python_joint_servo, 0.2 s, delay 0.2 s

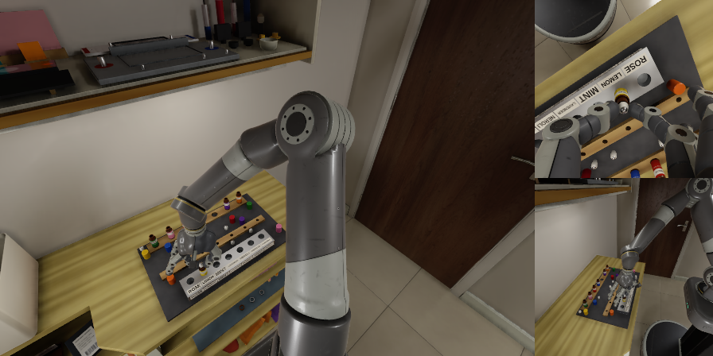R joints 44 36 56 125 -55 44 -30, 500 49 101, 4 8 -100, 51 85 9, 11, tips 0 -18 175, 30 94 176, 0 16 178, -30 94 176. Torso joints 762. Base. Camera 11 109 841, 64 -42 -64, -56 -83 0
arm.servo_j([0.771, 0.634, 0.975, 2.178, -0.953, 0.774, -0.522])
arm.gripper.move(0.011)
arm.move_thumb(0.000, -0.018, 0.175)
arm.move_index(0.030, 0.094, 0.176)
arm.move_middle(0.000, 0.016, 0.178)
arm.move_ring(-0.030, 0.094, 0.176)
torso.move(0.762)
base.move(0.000, 0.000, 0.000)

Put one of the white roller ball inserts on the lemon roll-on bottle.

arm.gripper.move(0.012)
arm.move_thumb(0.000, -0.020, 0.175)
arm.move_index(0.030, 0.095, 0.176)
arm.move_middle(0.000, 0.017, 0.178)
